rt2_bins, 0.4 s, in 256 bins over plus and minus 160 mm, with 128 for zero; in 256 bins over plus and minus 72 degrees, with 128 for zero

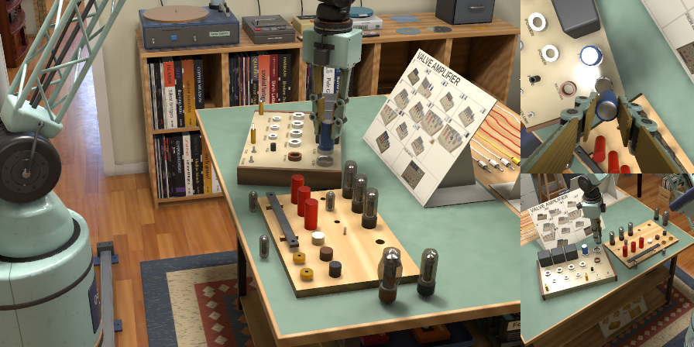R 731 202 161, -1 -2 -100, 70 -71 1, 33. Camera 233 -1270 809, 19 87 -45, 98 -22 0

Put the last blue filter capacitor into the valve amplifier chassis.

0 129 137 109 128 128 128 255
